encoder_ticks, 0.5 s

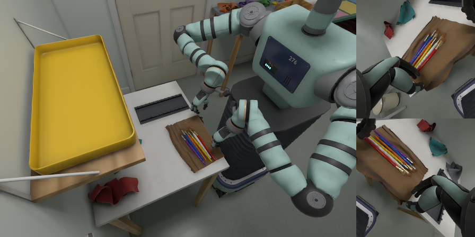R joints 63 49 -73 136 82 -116 135, 340 -100 61, -27 -1 -96, 96 0 -27, 21, tips 13 23 104, 18 57 105, 3 57 105. L joints 56 42 -64 132 85 -127 135, 347 84 61, -28 0 -96, -96 0 28, 18, tips 13 -25 103, 18 -55 105, 4 -56 105. Torso joints 227. Base. Camera 673 336 709, -26 -53 -80, -91 40 3
2766,2601,1218,3591,2981,726,3588,21,13,23,104,18,57,105,3,57,105,2680,2528,1319,3555,3013,609,3579,18,13,-25,103,18,-55,105,4,-56,105,227,0,0,2048

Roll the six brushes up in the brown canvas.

2789,2587,1258,3501,2981,774,3493,24,13,21,104,18,58,105,3,57,105,2692,2516,1368,3481,3003,640,3487,24,13,-21,104,17,-57,105,4,-58,105,227,0,0,2048
